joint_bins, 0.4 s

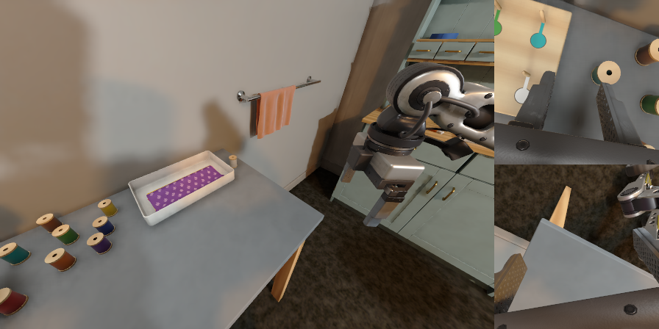R joints 83 70 -64 127 -80 107 -19, 330 -275 162, 0 0 -100, -97 23 0, 108. L joints 102 111 -100 127 -120 77 60, 327 516 105, 39 35 -85, 66 -75 -1, 43. Torso joints 336. Base. Camera 126 -12 423, 79 -11 -60, -14 -99 0

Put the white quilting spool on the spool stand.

129 128 128 128 129 129 128 250 131 88 118 137 125 126 145 100 127 128 128 128
